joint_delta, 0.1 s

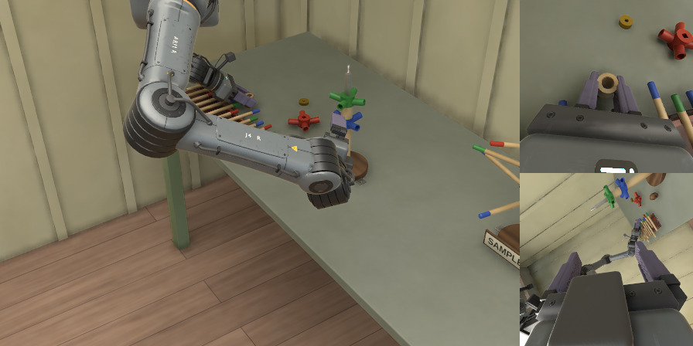R joints -35 72 7 105 -47 57 126, 309 -307 331, 11 98 -18, -33 -14 -93, 94. L joints -33 50 -61 87 62 -8 -121, 139 397 22, 77 15 -62, 19 -98 0, 29. Torso joints 538. Base. Camera 167 -1527 1156, 0 80 -59, 100 -2 -3

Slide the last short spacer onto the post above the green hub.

L486532499555511487479471
